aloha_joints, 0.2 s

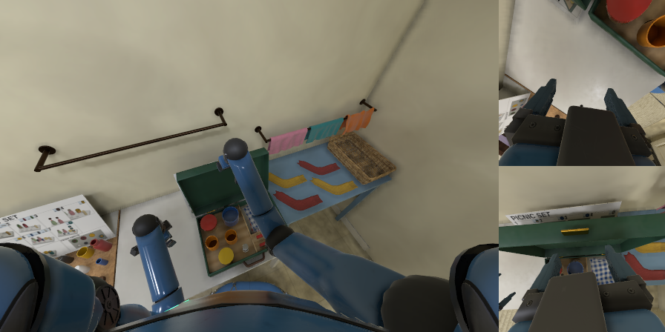R joints -33 31 101 -5 -101 2, 617 87 408, 45 19 -87, 46 -89 4, 86. L joints 29 -14 123 -2 -96 -74, 374 374 207, 16 14 -98, -69 -69 -21, 94. Torso joints 841. Base. Head 0 50. Camera 151 0 982, 62 0 -78, 0 -100 0
[0.506, -0.242, 2.140, -0.038, -1.669, -1.297, 1.00, -0.574, 0.534, 1.757, -0.095, -1.768, 0.035, 0.91, 0.841, 0.000, 0.000, 0.000, 0.002, 0.874]

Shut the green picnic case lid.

[0.585, -0.211, 2.110, -0.027, -1.668, -1.347, 1.00, -0.585, 0.594, 1.663, -0.106, -1.722, 0.125, 0.91, 0.841, 0.000, 0.000, 0.000, -0.001, 0.874]
